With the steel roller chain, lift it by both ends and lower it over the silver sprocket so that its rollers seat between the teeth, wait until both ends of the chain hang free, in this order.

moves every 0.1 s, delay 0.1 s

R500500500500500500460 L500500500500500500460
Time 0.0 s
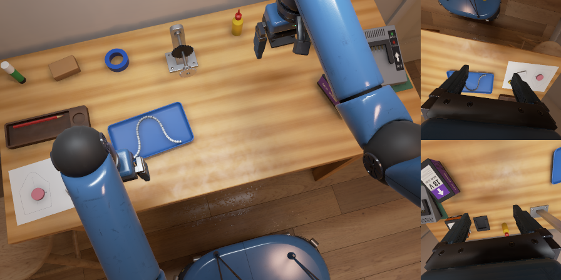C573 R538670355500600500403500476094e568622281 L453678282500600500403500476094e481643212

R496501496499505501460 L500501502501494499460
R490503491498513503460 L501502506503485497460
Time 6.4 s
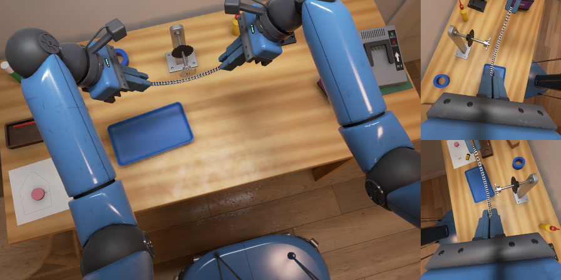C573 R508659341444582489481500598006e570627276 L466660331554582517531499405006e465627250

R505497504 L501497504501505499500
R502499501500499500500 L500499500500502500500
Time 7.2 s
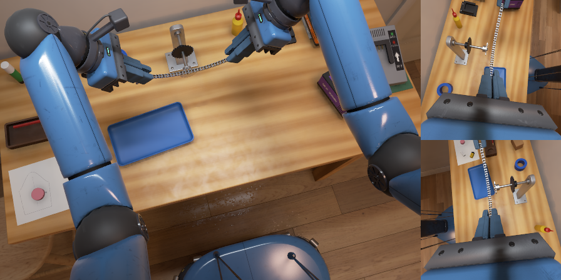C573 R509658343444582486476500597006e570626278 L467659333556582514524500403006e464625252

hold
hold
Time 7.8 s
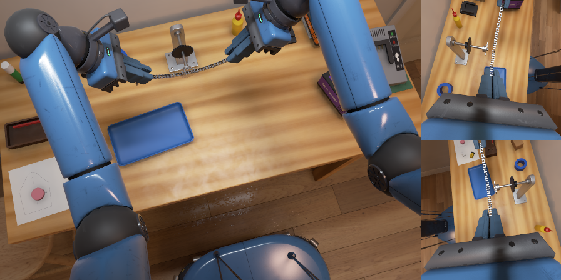C573 R509658343444582486476500597006e570626278 L467659333556582514524500403006e464625252

hold
hold
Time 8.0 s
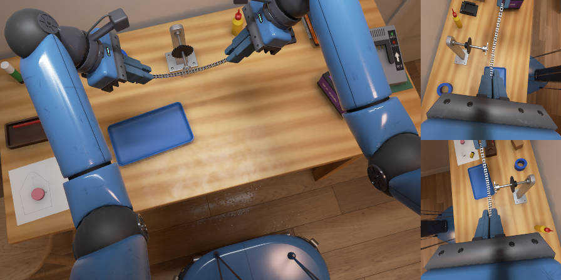C573 R509658343444582486476500597006e570626278 L467659333556582514524500403006e464625252

hold
hold
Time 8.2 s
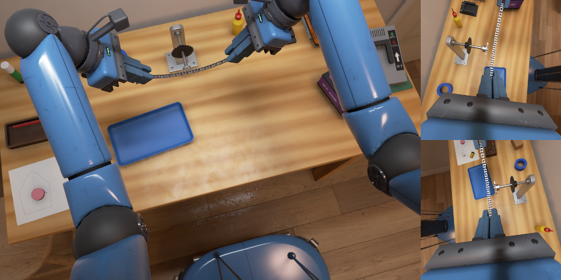C573 R509658343444582486476500597006e570626278 L467659332556582514524500403006e464625252

hold
hold
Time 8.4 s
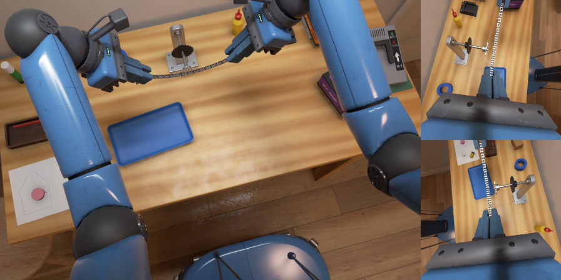C573 R509658343444582486476500597006e570626278 L467659333556582514524500403006e464625252

R500500503 L499500503
R499501507 L497501506
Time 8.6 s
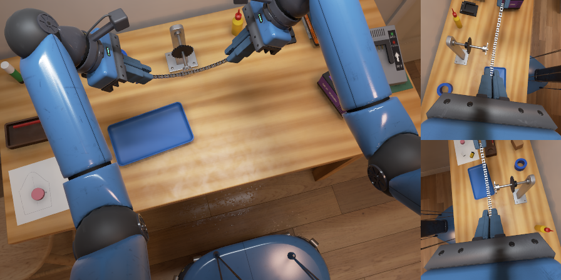C573 R509658343444582486476500597006e570626278 L467659333556582514524500403006e464625252

R498502508 L497502507
R498504508 L497504507
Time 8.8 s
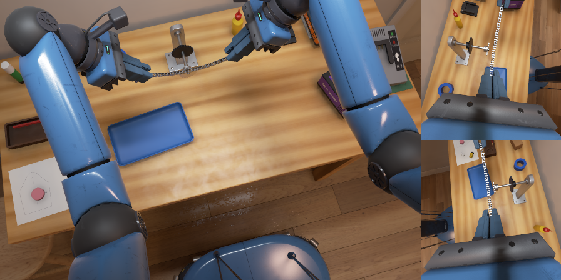C573 R509659345444582486476500597006e570624280 L466659334556582514524500403006e464624254

R499505507 L497505508
R499506507 L498506507
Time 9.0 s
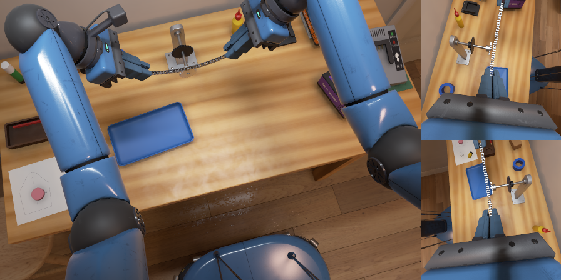C573 R509660346444582486476500597006e570623281 L466660336556582513524499403006e463622255

R499509504 L499509503
R500511501 L500511501
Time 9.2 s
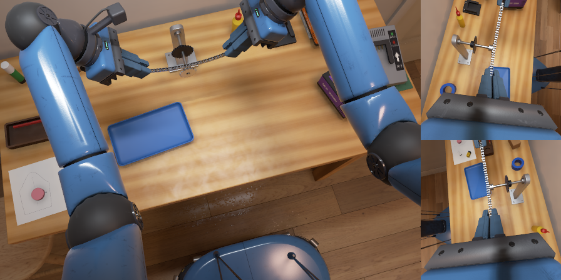C573 R508661348444582486476500597006e569623282 L465662337556582513524499403006e463622256

R501512499 L500512500
R500512499 L500512500
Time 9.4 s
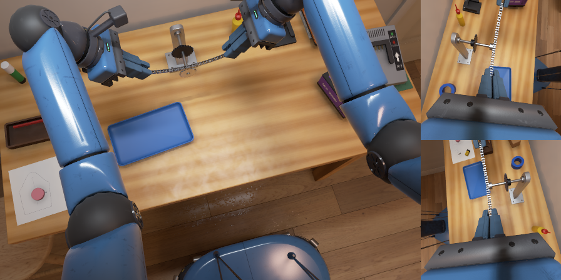C573 R508664348444582486476500597006e569623281 L465664338556582514524500403006e463622256

R497512499 L503512500
R495513498500500501500 L505513501501500499500
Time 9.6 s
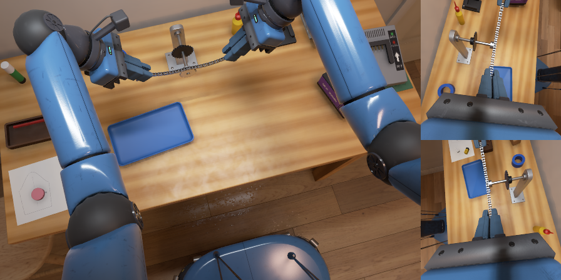C573 R508667348444582486476500597006e569623281 L465667338556582514524500403006e463622256

R495518498499500504500 L505517501501500496500
R495524499498500507500 L505522501502500493500
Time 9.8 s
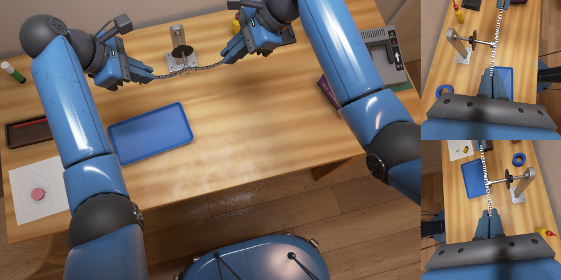C573 R507670347443581486476500597006e569623281 L467670338557581514524500403006e463622256

R493525499498500509500 L507524501503500491500
R490524498498500509500 L509523502503499491500
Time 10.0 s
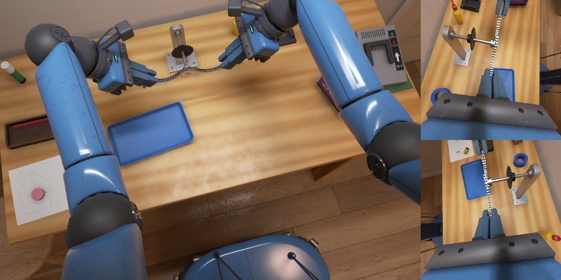C573 R506676347438577484476500597006e570622282 L468676338562577515524500403006e462621256

R487522496498501509500 L512520504502499492500
R485518496498500509500 L514517504502500492500
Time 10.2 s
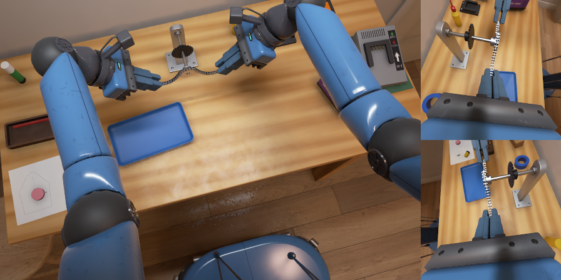C573 R503681347433572483476500597006e569621284 L470681339567572517525500403006e461620258

R485515496499500508500 L515513503502500492500
R486510497499500506500 L514510503502500493500
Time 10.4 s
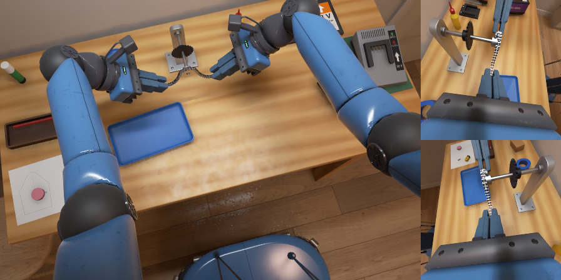C573 R500685346428567482476500597006e568618286 L474684340572568518524500403006e461617260

R488507497499500505500 L511507503502500495500
R491504498499500504500 L508504502501500496500
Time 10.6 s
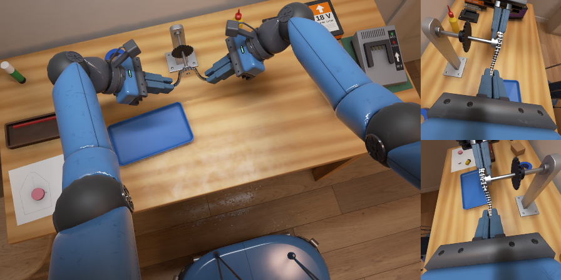C573 R497687345425564481476500597006e566615289 L477687340575564518524500403006e460614263

R495502498
hold
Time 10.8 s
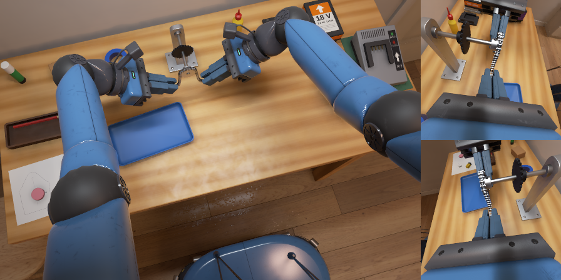C573 R495688345424562481476500597006e565613291 L478687341577561519524500403006e459612265

hold
hold
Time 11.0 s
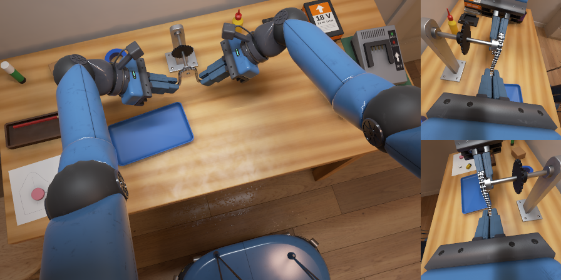C573 R495688345424562481476500597006e565613291 L478687341576562519524500403006e459612265

hold
L501500500
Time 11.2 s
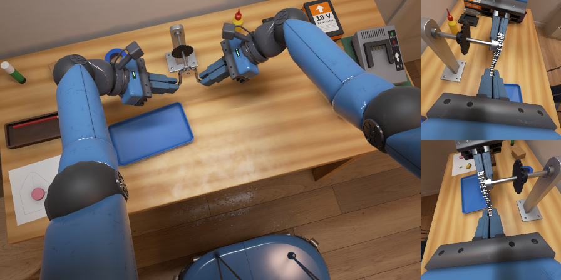C573 R495688344424562481476500597006e565613291 L478687341576562519524500403006e459612265

hold
hold
